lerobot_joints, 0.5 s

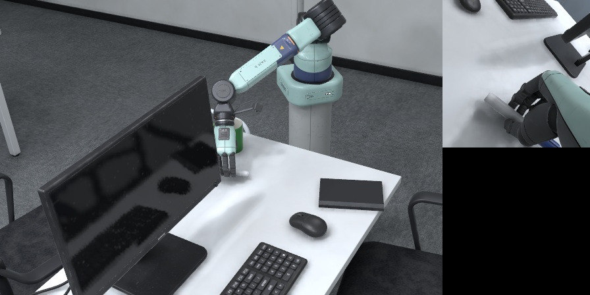R joints 14 65 -56 83 -78 -55 93, 528 -436 771, 5 2 -100, 95 -30 4, 12, tips 16 33 124, 22 61 126, 4 60 125, -12 57 122, -28 57 109. Camera 1983 -707 1809, -83 14 -54, 21 98 -6
{"j1.pos": 14.3, "j2.pos": 64.6, "j3.pos": -55.8, "j4.pos": 82.8, "j5.pos": -78.1, "j6.pos": -54.7, "j7.pos": 93.2, "grip.pos": 13, "thumb_x.pos": 16.1, "thumb_y.pos": 33.4, "thumb_z.pos": 124.1, "index_x.pos": 21.8, "index_y.pos": 61.2, "index_z.pos": 125.7, "middle_x.pos": 4.0, "middle_y.pos": 59.6, "middle_z.pos": 124.6, "ring_x.pos": -12.4, "ring_y.pos": 56.9, "ring_z.pos": 121.7, "little_x.pos": -27.8, "little_y.pos": 57.3, "little_z.pos": 109.1}

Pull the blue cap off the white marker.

{"j1.pos": 4.7, "j2.pos": 55.1, "j3.pos": -57.8, "j4.pos": 100.5, "j5.pos": -64.7, "j6.pos": -56.4, "j7.pos": 58.3, "grip.pos": 0, "thumb_x.pos": 17.5, "thumb_y.pos": 55.6, "thumb_z.pos": 115.1, "index_x.pos": 20.7, "index_y.pos": 47.3, "index_z.pos": 120.6, "middle_x.pos": 4.2, "middle_y.pos": 56.1, "middle_z.pos": 123.3, "ring_x.pos": -11.9, "ring_y.pos": 53.1, "ring_z.pos": 120.1, "little_x.pos": -27.8, "little_y.pos": 57.2, "little_z.pos": 109.2}
